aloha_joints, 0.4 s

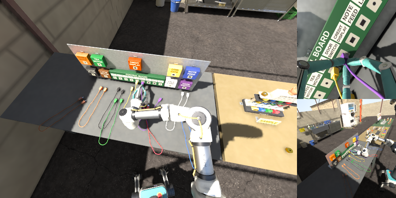R joints 136 11 -113 96 -148 94 110, 860 -45 74, 92 -35 -18, -17 6 -98, 4, tips 0 -11 199, 6 4 199, -6 4 200. Torso joints 85. Base. Camera 400 -14 751, 45 -8 -89, -18 -98 0
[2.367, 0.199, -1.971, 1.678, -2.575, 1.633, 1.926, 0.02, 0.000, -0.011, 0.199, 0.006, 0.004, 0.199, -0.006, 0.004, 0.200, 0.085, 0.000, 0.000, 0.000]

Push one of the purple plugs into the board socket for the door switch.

[2.366, 0.208, -1.972, 1.659, -2.579, 1.610, 1.913, 0.02, 0.000, 0.002, 0.194, -0.009, -0.005, 0.192, 0.010, -0.005, 0.193, 0.085, 0.000, 0.000, 0.000]
